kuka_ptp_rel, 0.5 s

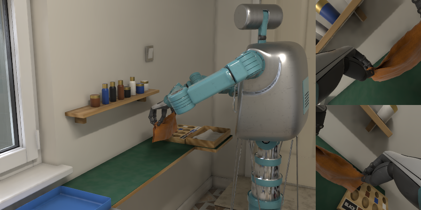R joints 52 22 -60 103 12 -85 61, 543 -77 191, 14 0 -99, 99 0 14, 0, tips 16 37 125, 23 48 125, 5 47 125. L joints 63 33 -77 104 20 -75 73, 542 116 165, 13 0 -99, -99 0 -13, 1, tips 15 -41 123, 21 -56 125, 4 -57 124. Torso joints 339. Base. Camera -365 1806 678, 46 -86 -21, -88 -47 -1

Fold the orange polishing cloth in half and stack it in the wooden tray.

R: PTP_REL {A1 0.03, A2 0.49, A3 0.18, A4 0.40, A5 -0.05, A6 0.10, A7 -0.18}
L: PTP_REL {A1 -0.04, A2 -0.44, A3 0.06, A4 -0.21, A5 -0.45, A6 -0.02, A7 0.24}
L: GRIP(0.0)
